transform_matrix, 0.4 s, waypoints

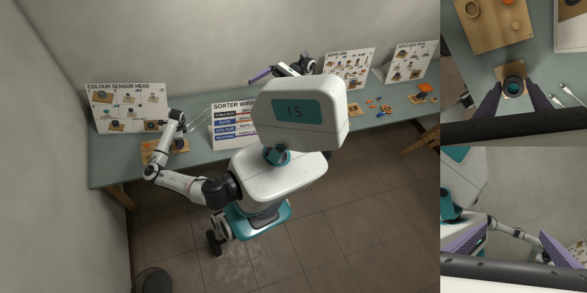R 328 -89 537, -21 98 -7, 98 20 -8, 128. L 506 232 50, 0 0 -100, 95 -30 0, 58. Base. Camera -141 393 1165, 41 -29 -86, -43 -90 10
right matrix: 0.069 0.976 -0.207 0.328 0.085 0.201 0.976 -0.089 0.994 -0.085 -0.069 0.537; gripper: 0.128
left matrix: 0.302 0.953 0.004 0.506 0.953 -0.302 -0.001 0.232 0.000 0.004 -1.000 0.050; gripper: 0.058
base: 0.000 0.000 0.000

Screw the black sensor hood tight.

left matrix: -0.441 0.897 0.004 0.505 0.897 0.441 -0.001 0.232 -0.003 0.003 -1.000 0.049
